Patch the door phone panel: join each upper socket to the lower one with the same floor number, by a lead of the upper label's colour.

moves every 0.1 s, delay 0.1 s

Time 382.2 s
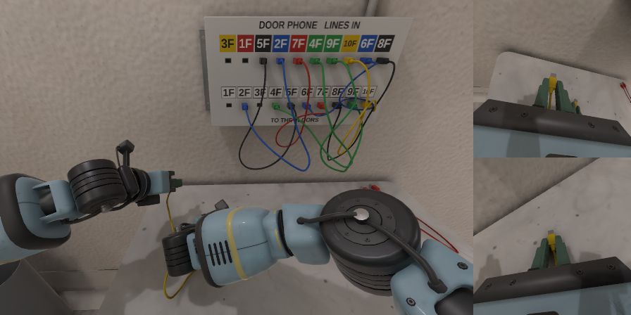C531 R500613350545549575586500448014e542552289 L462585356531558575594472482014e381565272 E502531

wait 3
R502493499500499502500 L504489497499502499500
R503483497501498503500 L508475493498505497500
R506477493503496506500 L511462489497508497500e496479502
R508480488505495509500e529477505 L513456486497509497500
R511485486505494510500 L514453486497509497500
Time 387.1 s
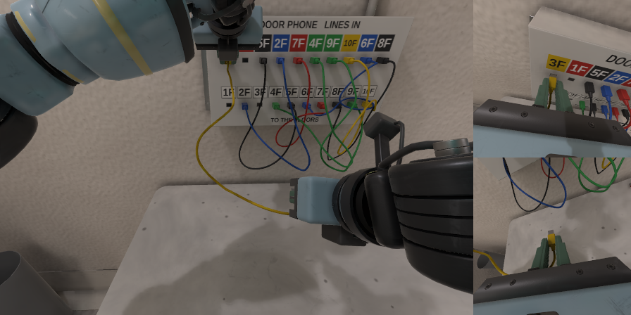C531 R528556313484563576598516508014e614517269 L498510372496550586600502504014e438514290 E502531

L499500515
L498500515
hold
hold
L498500508
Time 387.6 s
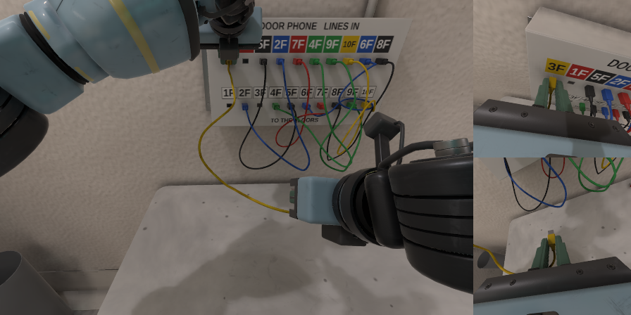C531 R528556313484562576598516508014e614517269 L498510376496552585600502504014e441514291 E502531

L498500505
L498500504
hold
L499500504
hold
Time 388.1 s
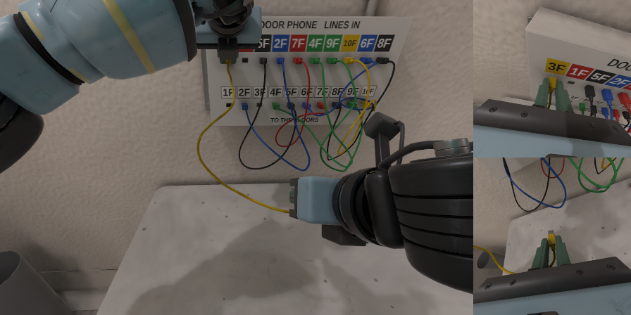C531 R528556313484563576598516508014e614517269 L498510375496551586600502503014e439514291 E502531

hold
L499500501
L499500498
hold
L499500498500500500500
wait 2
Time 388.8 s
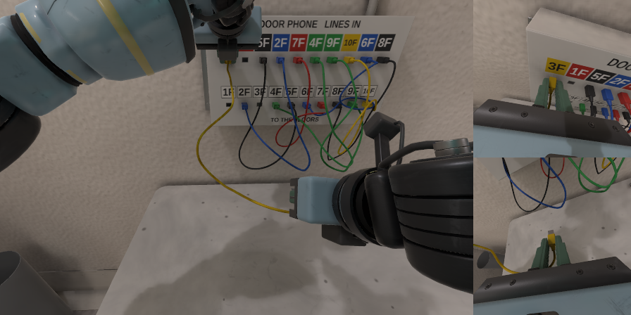C531 R528556313484563576598516508014e614516268 L498510374497550587600501503014e438514290 E502531

L499500498499500500514
hold
hold
hold
hold
L501498499501500500500
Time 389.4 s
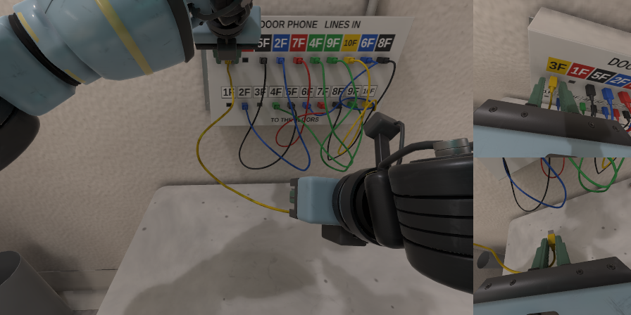C531 R528556313484563576598516508014e614516268 L497510374497550586600501503028e438514290 E502531

L501496496
L501490485
L501484474
L501488480
L500497493
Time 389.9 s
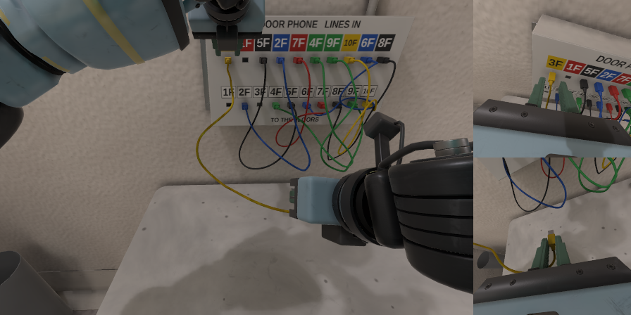C531 R528556313484563576598516508014e614517269 L498505366497549587600501503028e436511289 E502531

hold
hold
hold
L501492489
R499499500 L501484478
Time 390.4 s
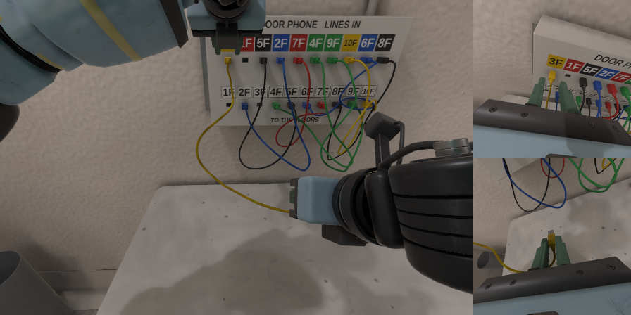C531 R528556313484563576598516508014e614516268 L498505366497550587600501503028e436511289 E502531

R498494500502500499500 L502478468
R496486502504500497500 L500479462
R491472507506502494500e483491509 L493487462501503497500e478490493
R488460512509503492500e475492514 L484498469501506493500
R485459521510503492500e473494515 L474512484501508490500
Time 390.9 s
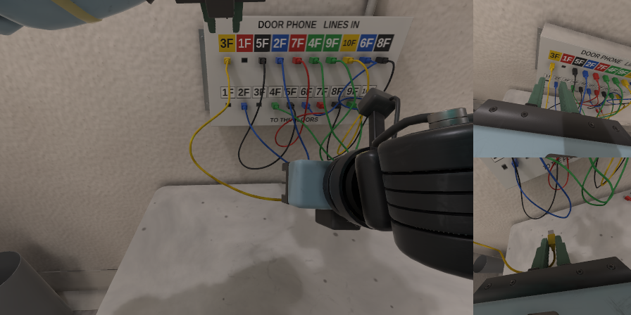C531 R525548315489558581599510507014e609514270 L496496347501548587600498500028e430505286 E502531

R487464530508503493500 L470522496502510489500
R492478539505502495500 L468527502501511488500
R495489545 L467528502500511487500
R496496548501500500500 L467530500498510487500
R497499549 L467531497497509487500
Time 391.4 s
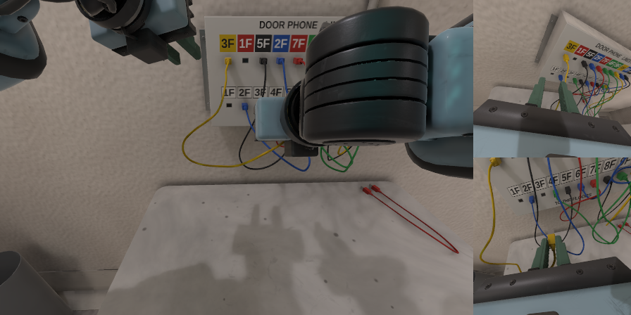C531 R520534334497550586600500504014e599512276 L480508345528544585595476481028e402521285 E502531

R496501549 L467532494496509488500
R495501549e484507510 L468532491495509488500
R493501548e480505510 L469531487495509488500
R493502545e478505510 L470528484496509488500
R495502528e485505507 L475523485497508489500
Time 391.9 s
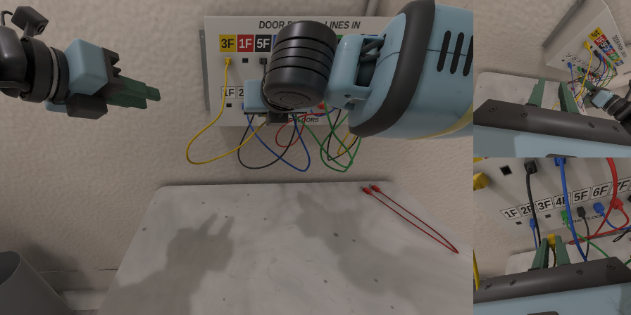C531 R517534361497550586600500504014e590516282 L462526340551541575583453469028e377542271 E502531

R497500511 L481517487498507491500
R500500502 L488511490498505495500
L492506493499503497500
hold
L499501500
